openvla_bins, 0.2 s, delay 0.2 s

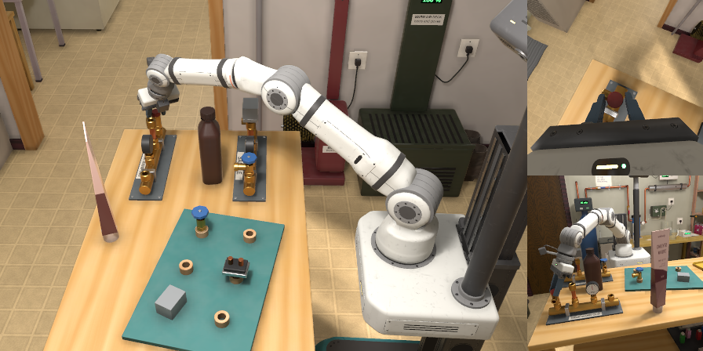R -329 -192 1661, -25 41 88, 87 -30 39, 35. Base. Camera 1035, 0 -77 -64

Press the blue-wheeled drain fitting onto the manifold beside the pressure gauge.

129 127 124 128 128 128 96 128 128 128
